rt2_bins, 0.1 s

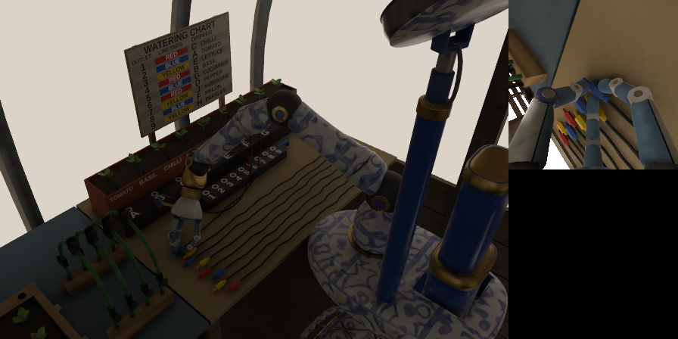R 488 370 21, -23 59 -78, -1 -80 -60, 16, tips 0 -15 147, 15 8 147, -14 7 147. Base. Camera -322 887 1037, 55 -57 -62, -73 -68 -1

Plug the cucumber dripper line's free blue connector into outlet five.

0 128 128 128 128 128 128 245 128 130 128 126 127 128 129 128 128 128 128 128
